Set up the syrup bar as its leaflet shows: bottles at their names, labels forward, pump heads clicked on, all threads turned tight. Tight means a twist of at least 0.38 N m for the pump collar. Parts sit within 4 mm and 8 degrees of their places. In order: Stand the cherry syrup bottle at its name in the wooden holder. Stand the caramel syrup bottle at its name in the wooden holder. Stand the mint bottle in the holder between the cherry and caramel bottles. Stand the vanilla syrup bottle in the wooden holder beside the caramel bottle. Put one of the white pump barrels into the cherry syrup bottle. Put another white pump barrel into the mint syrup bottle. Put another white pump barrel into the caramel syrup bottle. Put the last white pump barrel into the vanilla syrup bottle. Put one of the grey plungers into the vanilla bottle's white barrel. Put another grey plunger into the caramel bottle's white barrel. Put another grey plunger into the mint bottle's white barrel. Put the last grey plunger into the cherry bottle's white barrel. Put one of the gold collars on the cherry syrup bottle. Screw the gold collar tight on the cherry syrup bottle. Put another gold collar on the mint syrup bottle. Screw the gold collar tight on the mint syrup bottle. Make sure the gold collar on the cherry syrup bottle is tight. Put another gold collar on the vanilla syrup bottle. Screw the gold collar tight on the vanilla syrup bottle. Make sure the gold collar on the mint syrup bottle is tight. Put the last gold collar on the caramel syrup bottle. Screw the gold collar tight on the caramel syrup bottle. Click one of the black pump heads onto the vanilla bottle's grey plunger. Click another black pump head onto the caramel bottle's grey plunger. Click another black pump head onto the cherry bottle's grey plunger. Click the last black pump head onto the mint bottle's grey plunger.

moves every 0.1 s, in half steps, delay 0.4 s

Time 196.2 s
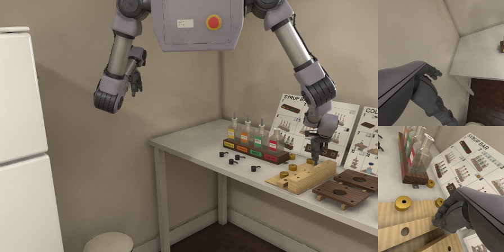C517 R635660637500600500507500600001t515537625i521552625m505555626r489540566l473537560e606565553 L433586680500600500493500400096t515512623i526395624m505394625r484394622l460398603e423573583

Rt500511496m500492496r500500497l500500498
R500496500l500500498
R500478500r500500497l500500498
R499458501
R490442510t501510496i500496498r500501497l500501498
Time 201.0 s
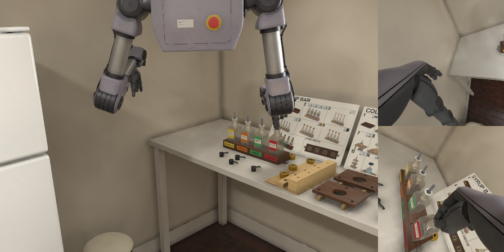C517 R598631672505600502507497600008t515535624i521554624m505560625r488542556l472539551e577577568 L433586680500600500493500400096t515512623i526395624m505394625r484394622l460398603e423573583

R500496500i500502501m500501500
R500482500t500496501i500505501m500504500
R500464500t500492500i501508500m500507500
R500448500t500490500i501510500m500510500
R500440500t500491500i501509500m500509500
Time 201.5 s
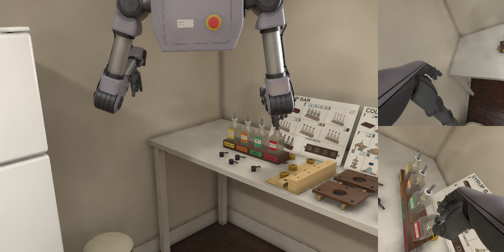C517 R598631672505600502507497600030t515524624i522569625m505570625r489540565l473537559e577577568 L433586680500600500493500400096t515512623i526395624m505394625r484394622l460398603e423573583

R500442500t500494500
R501452501i500502500
R500472500
hold
hold
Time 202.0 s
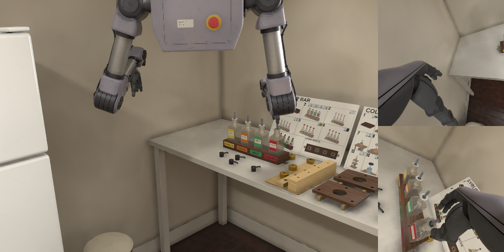C517 R598620671505600503507497600053t515513624i524581626m505581625r489540566l473537559e579577567 L433586680500600500493500400096t515512623i526395624m505394625r484394622l460398603e423573583

hold
B500499501
B500496511
B499489527
B498481545
